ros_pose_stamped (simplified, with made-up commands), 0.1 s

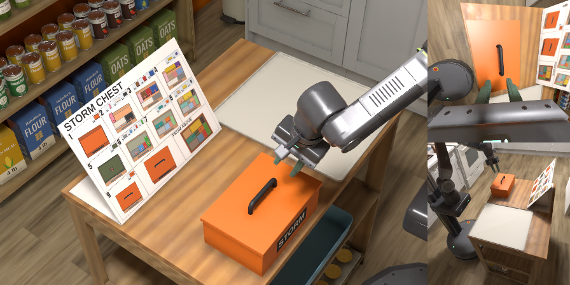R 403 301 225, 31 -1 -95, 95 0 31, 34. Camera -40 1092 1215, 44 -54 -71, -80 -60 -4
pose: {position: {x: 0.4029, y: 0.3007, z: 0.2254}, orientation: {x: 0.701, y: 0.696, z: 0.107, w: 0.113}}
gripper: {position: 0.0338}

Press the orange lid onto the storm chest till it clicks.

finished: true
